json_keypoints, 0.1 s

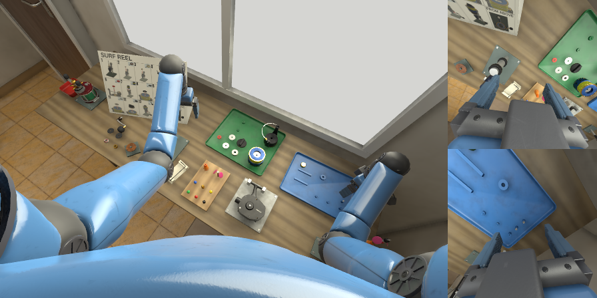R 427 -460 95, 0 0 -100, 53 -85 0, 91. L 616 235 217, 0 0 -100, 0 -100 0, 94. Base. Camera 96 8 896, 48 6 -87, 12 -99 0
{"right": {"points": [426.5, -460.0, 214.7, 397.2, -413.1, 94.5, 456.1, -507.6, 94.8]}, "left": {"points": [615.8, 234.9, 337.0, 615.7, 177.9, 217.0, 615.8, 291.9, 217.0]}, "base": [0.0, 0.0, 0.000]}

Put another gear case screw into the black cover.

{"right": {"points": [412.1, -456.9, 195.7, 382.1, -433.8, 75.6, 442.4, -480.5, 75.8]}, "left": {"points": [615.8, 235.0, 337.0, 615.7, 178.1, 216.9, 615.8, 292.1, 217.0]}, "base": [-0.1, 0.0, 0.000]}
